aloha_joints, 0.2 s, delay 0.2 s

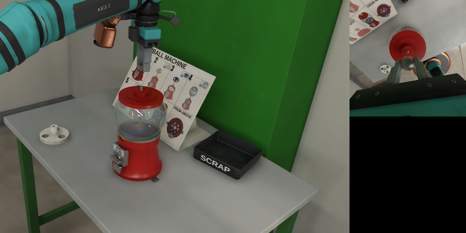R joints -24 -2 85 0 97 -153, 579 226 365, 0 0 -100, -6 -100 0, 33. Camera 101 -700 776, 48 73 -48, 86 -50 9
[-0.411, -0.034, 1.477, 0.000, 1.698, -2.674, 0.30]

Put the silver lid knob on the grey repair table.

[-0.485, -0.017, 1.465, -0.001, 1.693, -2.586, 0.00]
